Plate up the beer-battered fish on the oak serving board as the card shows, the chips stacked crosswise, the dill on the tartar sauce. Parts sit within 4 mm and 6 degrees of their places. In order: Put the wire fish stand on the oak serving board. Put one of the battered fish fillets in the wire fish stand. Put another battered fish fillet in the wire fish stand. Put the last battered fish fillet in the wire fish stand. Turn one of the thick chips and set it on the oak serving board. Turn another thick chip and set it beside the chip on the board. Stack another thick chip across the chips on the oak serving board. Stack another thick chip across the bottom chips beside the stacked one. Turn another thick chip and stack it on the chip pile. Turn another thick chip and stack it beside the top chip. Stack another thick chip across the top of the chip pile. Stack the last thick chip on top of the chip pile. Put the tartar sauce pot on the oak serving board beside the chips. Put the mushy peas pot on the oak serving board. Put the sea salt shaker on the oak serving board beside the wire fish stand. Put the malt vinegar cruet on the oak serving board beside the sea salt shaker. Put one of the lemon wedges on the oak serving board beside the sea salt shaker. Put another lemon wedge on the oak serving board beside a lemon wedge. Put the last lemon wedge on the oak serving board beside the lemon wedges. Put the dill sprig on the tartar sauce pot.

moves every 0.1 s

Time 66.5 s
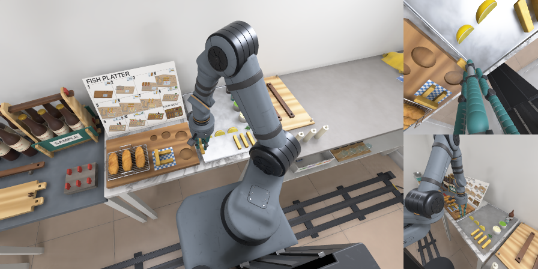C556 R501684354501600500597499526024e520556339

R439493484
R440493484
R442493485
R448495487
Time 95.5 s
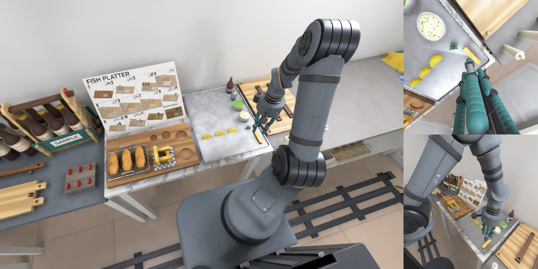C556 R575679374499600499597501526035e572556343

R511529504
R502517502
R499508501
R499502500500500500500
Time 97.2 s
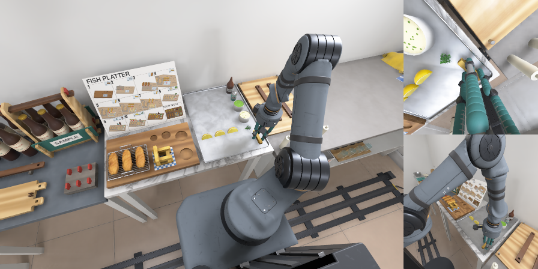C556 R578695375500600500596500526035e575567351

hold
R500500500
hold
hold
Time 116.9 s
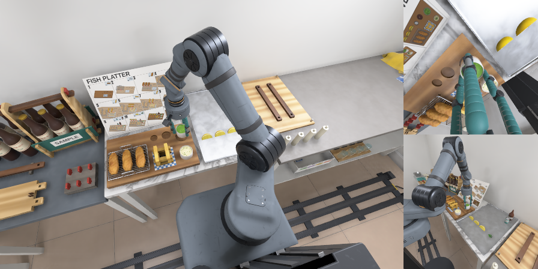C556 R479682375501600500596499526059e506563348

R495511496
R500507500
hold
hold
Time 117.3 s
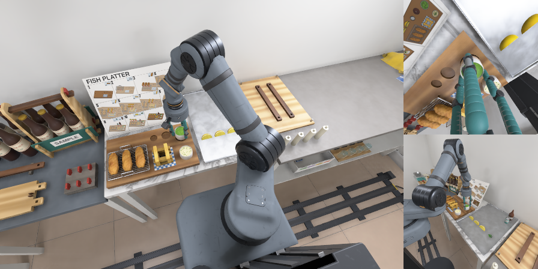C556 R478685375500600500596500526059e504565349

hold
hold
hold
hold
R500505500
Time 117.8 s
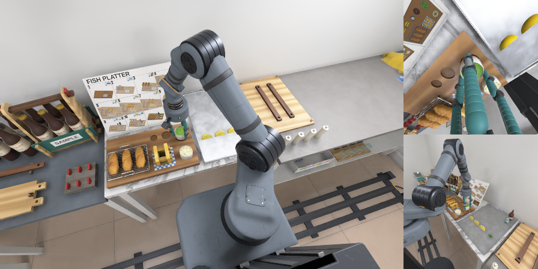C556 R478685375500600500596500526059e504565349

R500510500
R500510501
R500507500
R500504500
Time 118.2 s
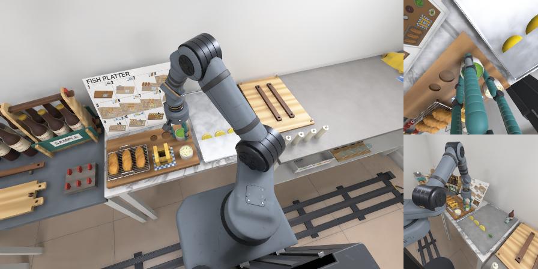C556 R478689375500600500597500526059e503567350

hold
hold
R500501500500500500513
hold
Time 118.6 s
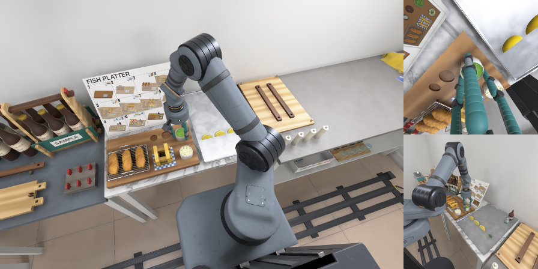C556 R478689375500600500597500526062e503568351

hold
hold
hold
hold
R500496500
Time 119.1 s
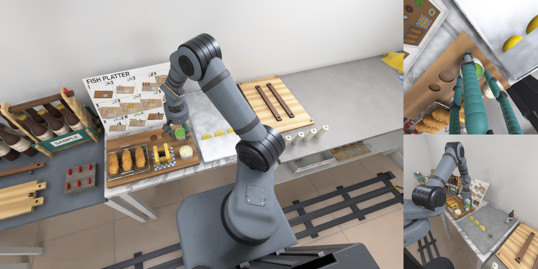C556 R478689375500600500597500526073e503568351

R500490500
R500486500
R500485500
R500488500
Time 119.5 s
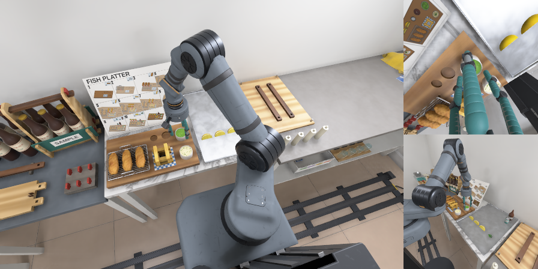C556 R478684375500600500596500526073e505564349

hold
hold
hold
hold
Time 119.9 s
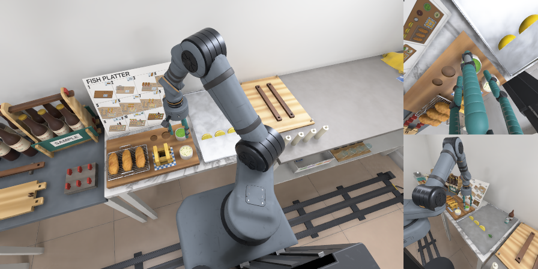C556 R478682375500600500597500526073e505563348

R505495504500500500475
R511490510500501500500
R522489520500505500500
R532491529501510500500
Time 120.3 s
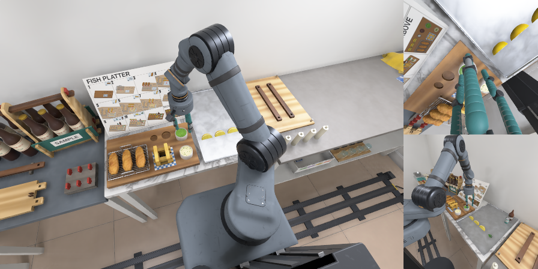C556 R485679382500600500598500521054e510562350

R539493535501514501500
R542494538501516501500
R544494540502517500500
R543494540502517500500
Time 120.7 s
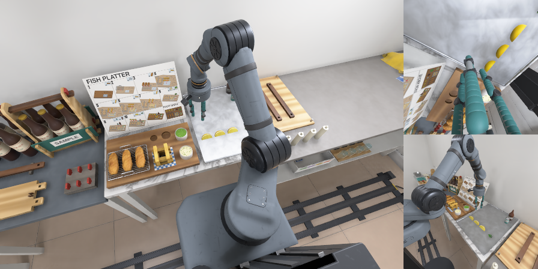C556 R504676398499600502600501497048e522562356

R543494540502516500500
R544494540502516500500
R543494539502517500500
R543493540502517500500e525515516
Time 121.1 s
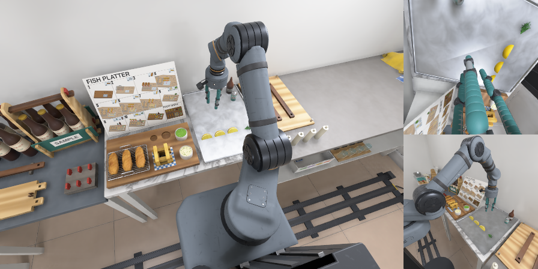C556 R523673415499600504596502471048e534566363

R543494540502516500500
R544494540502516500500
R543495540502516500500
R542497540502515500500
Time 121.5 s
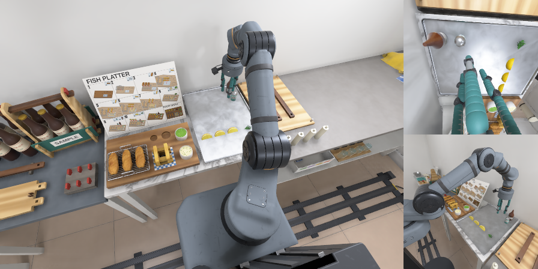C556 R543670433500600505586503449048e544575372

R535505534502511500500
R526513527502506499500
R514514516
R504512507
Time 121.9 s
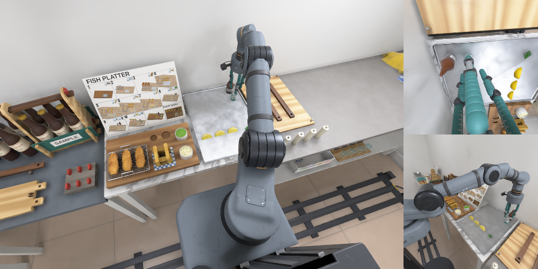C556 R553674441500600506581503442048e549590378

R499506503
R499502501501500500500
hold
hold
hold
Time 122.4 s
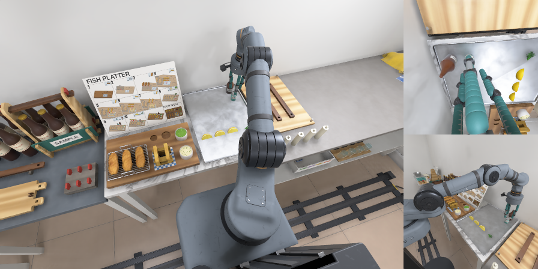C556 R553676442500600507581504442048e549591379

R500509501500501500500
R499519502500502500500
R499524502
R500524502
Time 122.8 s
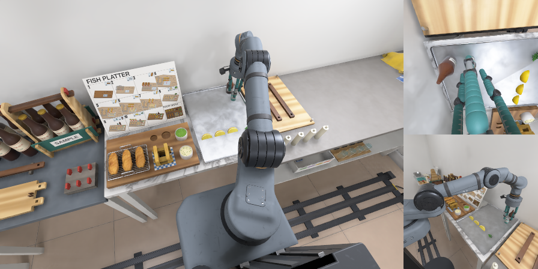C556 R552683442501600507580503441047e548595380

R501520501
R501515502
R500508501
hold
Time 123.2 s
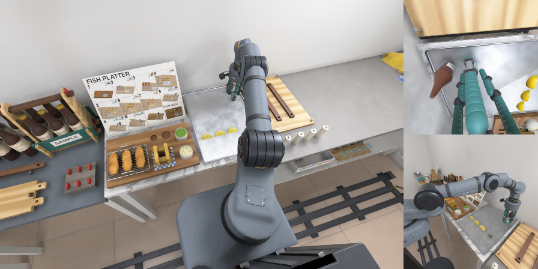C556 R553690443501600507580504441048e549600381

R500499500
hold
hold
hold
R500500500500500500480
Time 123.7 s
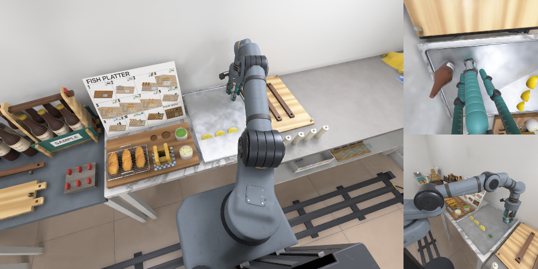C556 R553690443501600507580504441048e549600381

hold
hold
hold
hold
